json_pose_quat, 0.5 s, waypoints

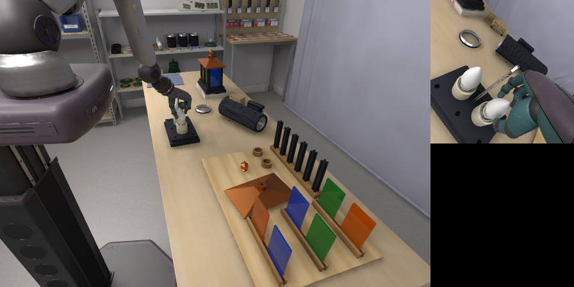R 296 409 122, 1 3 -100, 81 58 3, 22, tips 10 22 125, 21 72 125, 7 45 70, -10 42 61, -22 41 56. Base. Camera 367 -487 578, 7 82 -56, 100 -8 1
{"arm": {"position": [0.296, 0.409, 0.122], "rotation": [0.000, 0.456, 0.890, 0.016], "gripper": 0.022, "thumb": [0.010, 0.022, 0.125], "index": [0.021, 0.072, 0.125], "middle": [0.007, 0.045, 0.070], "ring": [-0.010, 0.042, 0.061], "little": [-0.022, 0.041, 0.056]}, "base": [0.000, 0.000, 0.000]}

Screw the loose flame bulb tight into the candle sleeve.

{"arm": {"position": [0.296, 0.409, 0.121], "gripper": 0.000, "thumb": [0.003, 0.039, 0.124], "index": [0.028, 0.054, 0.123], "middle": [0.007, 0.045, 0.069], "little": [-0.021, 0.041, 0.055]}}
